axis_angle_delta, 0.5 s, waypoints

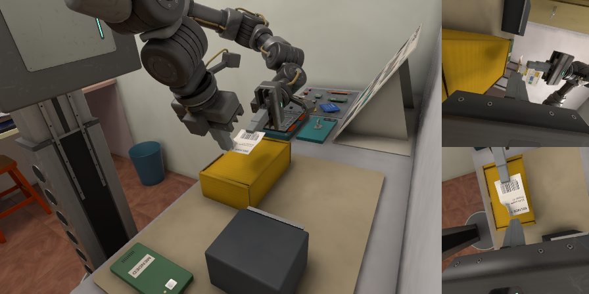R 489 37 158, 1 43 -90, 100 -3 0, 0. L 488 145 136, -3 -96 -26, -1 -26 97, 0. Base. Camera 759 -339 404, -53 70 -48, 83 55 -11

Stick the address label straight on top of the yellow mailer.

right position: 0.0 -0.1 0.0; rotation: -0.93 -0.06 -0.36 0.1
left position: -0.6 0.9 -1.5; rotation: -0.22 -0.05 -0.97 0.3
base: 0.0 0.0 0.0
